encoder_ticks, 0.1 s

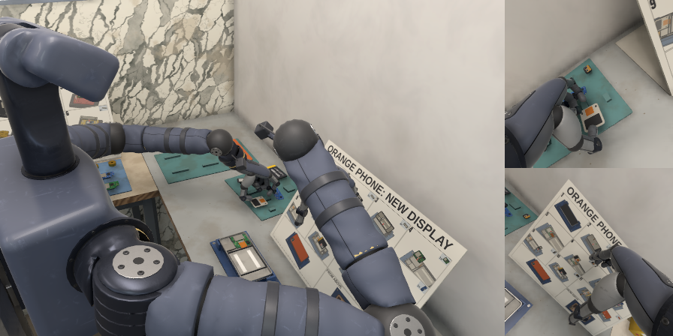R joints 81 50 -57 127 -115 103 -114, 476 -181 237, 0 0 -100, 100 0 0, 96, tips 15 -12 123, 21 106 124, 4 106 125, -13 107 122, -28 104 102. L joints 57 42 -65 101 48 -63 44, 584 129 23, -3 -13 -99, -97 26 0, 30, tips 16 -16 107, 16 -78 108, 6 -44 74, -10 -40 66, -22 -39 59. Torso joints 643. Base. Camera -48 -591 749, 54 65 -54, 78 -63 2
2975,2615,1401,3493,740,3215,751,96,15,-12,123,21,106,124,4,106,125,-13,107,122,-28,104,102,2700,2524,1305,3197,2597,1336,2552,30,16,-16,107,16,-78,108,6,-44,74,-10,-40,66,-22,-39,59,643,0,0,2048

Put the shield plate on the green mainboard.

2975,2615,1401,3493,740,3215,751,96,15,-12,123,21,106,124,4,106,125,-13,107,122,-28,104,102,2688,2519,1301,3189,2583,1349,2554,30,16,-16,107,16,-78,107,6,-44,74,-10,-40,66,-21,-39,59,643,0,0,2048
